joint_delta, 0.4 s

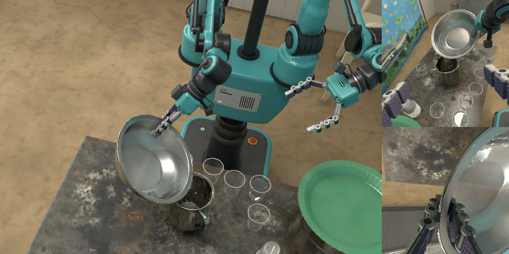R joints -14 13 131 -39 74 102, 548 -211 260, 40 -52 -75, 92 22 33, 11. L joints 25 0 113 61 85 95, 510 159 421, 45 -75 -49, -85 -53 3, 116. Torso joints 125. Camera 1423 -15 1312, -66 -7 -75, -22 97 10

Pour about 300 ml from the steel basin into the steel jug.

R494493502489493514489 L500499500500500500500
